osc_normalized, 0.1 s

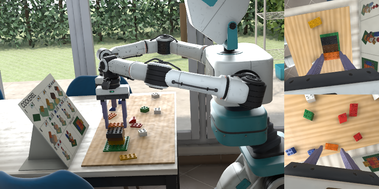R 577 -337 56, 0 0 -100, 46 89 0, 76. L 528 -40 83, 0 0 -100, 100 -8 0, 63. Base. Camera 387 1606 733, 1 -95 -30, -100 1 -7

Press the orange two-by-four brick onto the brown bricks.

[0.000, 0.000, 0.000, 0.000, 0.000, 0.000, -0.18, -0.003, 0.000, -0.006, 0.000, 0.000, 0.000, 0.17, 0.000, 0.000, 0.000]
